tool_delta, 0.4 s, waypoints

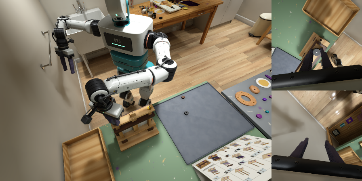R -550 640 678, -16 94 -30, 88 0 -47, 66. L -152 580 241, 0 100 0, -92 0 40, 28. Base. Camera 906, -7 81 59, 100 8 0

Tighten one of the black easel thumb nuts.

R500500500 L499500501500500549515 B500500500
